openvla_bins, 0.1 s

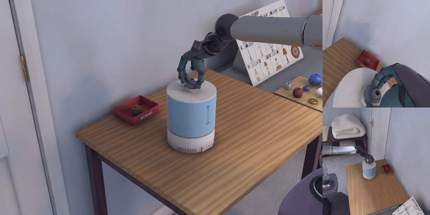R 96 -82 1374, -1 86 51, -69 -37 62, 41, tips 15 19 124, 24 75 125, 6 75 125, -10 40 60, -22 40 54. Base. Camera 867, -2 -86 -52

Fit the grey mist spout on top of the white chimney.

129 121 123 128 128 128 123 128 128 128 128 128 128 128 128 128 128 128 128 128 128 128 128 128 128
